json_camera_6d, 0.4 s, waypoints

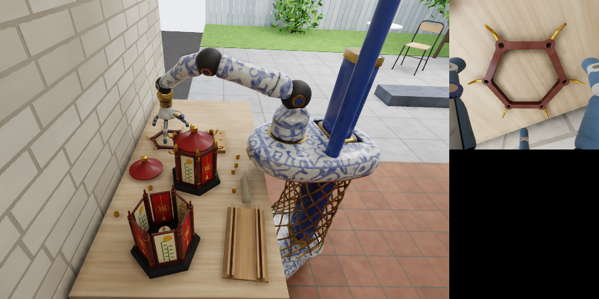R -282 -91 1293, -4 79 61, -87 28 -42, 142, tips 0 -100 134, 86 50 135, -86 50 135. Base. Camera 765, 4 -80 -60
{"arm": {"position": [-0.282, -0.091, 1.293], "rotation": [0.499, 0.546, -0.673, -0.866, 0.277, -0.417], "gripper": 0.142, "thumb": [0.000, -0.100, 0.134], "index": [0.086, 0.050, 0.135], "middle": [-0.086, 0.050, 0.135]}, "base": [0.000, 0.000, 0.000]}

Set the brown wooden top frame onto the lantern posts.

{"arm": {"position": [-0.286, -0.064, 1.311], "rotation": [0.507, 0.542, -0.671, -0.861, 0.283, -0.422], "gripper": 0.142, "thumb": [0.000, -0.100, 0.135], "index": [0.086, 0.050, 0.135], "middle": [-0.087, 0.050, 0.134]}, "base": [0.000, 0.000, 0.000]}
